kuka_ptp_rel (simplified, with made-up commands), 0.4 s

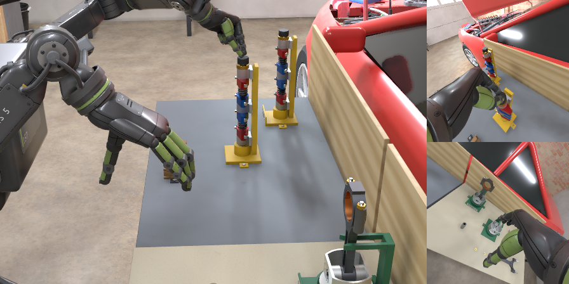R joints 129 81 -84 99 92 -98 18, 398 -447 379, 0 0 -100, 100 0 0, 96, tips 15 -12 123, 21 106 124, 4 106 125, -13 107 122, -28 104 102. L joints 116 53 -98 98 63 -85 114, 590 304 313, 43 -24 -87, -49 -87 -1, 0, tips 15 -37 125, 18 -48 125, 6 -44 68, -9 -41 61, -21 -40 55. Torso joints 331. Base. Camera 486 -1194 816, 1 89 -46, 100 -2 -2

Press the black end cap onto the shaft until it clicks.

R: PTP_REL {A1 -0.03, A2 -0.07, A3 -0.03, A4 -0.04, A5 -0.02, A6 0.03, A7 0.02}
L: PTP_REL {A1 -0.85, A2 0.30, A3 -0.19, A4 0.57, A5 -0.71, A6 0.52, A7 0.66}
L: SET_thumb({thumb_x 0.2, thumb_y -0.6, thumb_z -0.4})
L: SET_index({index_x -0.6, index_y 0.9, index_z -0.5})
L: SET_middle({middle_x 0.0, middle_y 0.0, middle_z 1.1})
L: SET_ring({ring_x -0.9, ring_y 0.1, ring_z 1.2})
L: SET_little({little_x -0.2, little_y 1.1, little_z 1.0})
